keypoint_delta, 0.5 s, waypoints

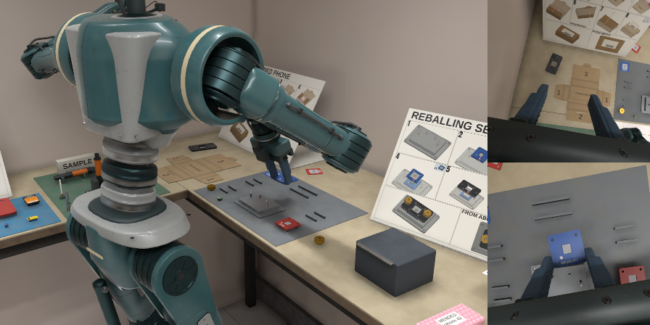R 89 555 1355, 28 94 18, 61 -2 -79, 47. L -251 301 1713, 43 86 26, 51 0 -86, 60. Base. Camera 638, -1 35 93, 100 2 0

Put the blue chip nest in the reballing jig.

R425515489511500492497500496 L500500500 B500500500
